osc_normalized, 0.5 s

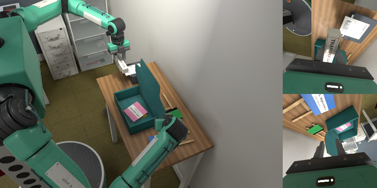R 598 -225 185, 12 66 -74, -96 27 9, 36. L 530 204 203, -2 -19 -98, 99 11 -4, 31. Base. Camera 293 -730 1065, 23 60 -76, 94 -35 1

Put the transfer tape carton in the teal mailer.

[0.175, 0.002, 0.094, 0.279, -0.141, 0.408, 0.35, -0.014, -0.699, -0.262, -0.038, -0.042, -0.063, 0.47, 0.000, 0.000, 0.000]
